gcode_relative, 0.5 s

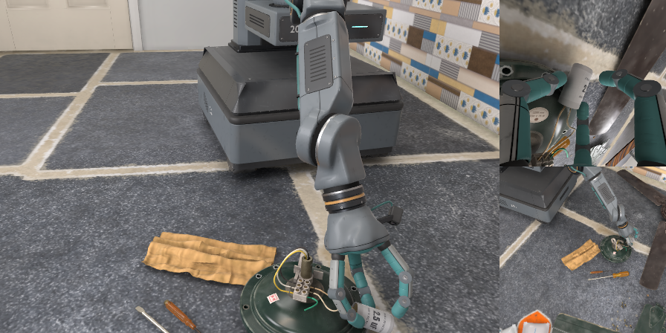R 800 -155 72, 52 12 -84, 84 -26 48, 48, tips 0 -31 147, 28 16 146, -28 16 146. Camera 1191 -452 527, -86 24 -45, 27 96 1

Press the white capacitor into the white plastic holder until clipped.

G91 G1 X-5.4 Y-4.0 Z1.0 A0.7 B-0.6 C2.7 S42.6
M100 (thumb) 0.0 -1.0 2.1
M100 (index) 1.9 0.5 2.2
M100 (middle) -2.5 0.8 2.2
